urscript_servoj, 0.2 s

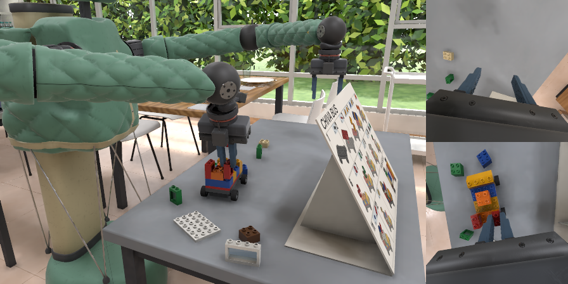R joints 112 69 -115 116 -73 70 133, 675 -352 845, 0 30 -95, 100 -2 0, 14. L joints 98 30 -92 82 -84 93 -39, 897 102 926, 0 0 -100, 100 -4 0, 67. Torso joints 494. Base. Camera 874 -1083 1154, -29 90 -32, 95 30 -2
servoj([1.9549, 1.1992, -2.0130, 2.0190, -1.2689, 1.2215, 2.3202]) # right
rq_move(222) # right
servoj([1.7113, 0.5193, -1.6006, 1.4372, -1.4641, 1.6151, -0.6892]) # left
rq_move(99) # left
set_torso([0.494])
set_base([0.000, 0.000, 0.0000])

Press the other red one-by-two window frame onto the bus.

servoj([1.9515, 1.2014, -2.0141, 2.0208, -1.2725, 1.2190, 2.3197]) # right
rq_move(238) # right
set_base([0.000, 0.000, 0.0001])
